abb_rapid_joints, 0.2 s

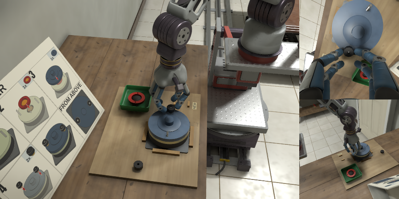R joints 38 29 107 0 44 26, 718 -328 87, 0 1 -100, 43 -90 -1, 26, tips 19 -21 147, 18 21 146, -18 21 147, -18 -21 147. Torso joints 351. Base. Camera 1399 -283 720, -73 -11 -67, -15 99 0
MoveAbsJ [38.3,29.2,107.1,0.4,43.9,26.1], vmax, fine, tool0;
g_MoveTo 25.9;
Set_thumb [18.6,-21.3,146.5];
Set_index [18.4,20.6,146.4];
Set_middle [-18.4,21.2,146.6];
Set_ring [-18.4,-21.4,146.9];
Set_torso [351.1];
Set_base [0.0,0.0,0.0];

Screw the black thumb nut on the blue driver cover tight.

MoveAbsJ [38.2,29.2,107.1,0.4,43.9,26.4], vmax, fine, tool0;
g_MoveTo 20.1;
Set_thumb [18.6,-17.3,146.5];
Set_index [18.4,17.1,146.4];
Set_middle [-18.4,17.2,146.6];
Set_ring [-18.4,-16.4,146.9];
